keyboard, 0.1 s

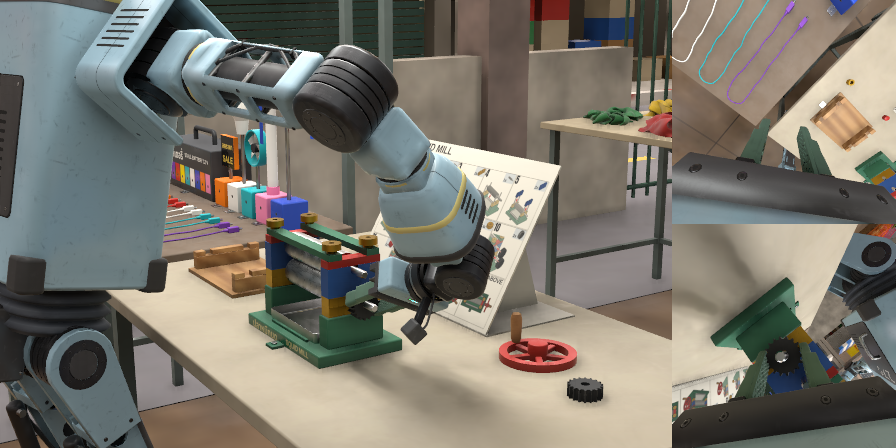R 37 449 1401, -62 45 65, -78 -44 -44, 42. L -376 225 2084, 0 100 -1, 86 0 -52, 38. Base. Camera 544, 0 23 97, 100 2 0

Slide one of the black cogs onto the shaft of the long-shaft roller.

R> a2 w4 x10
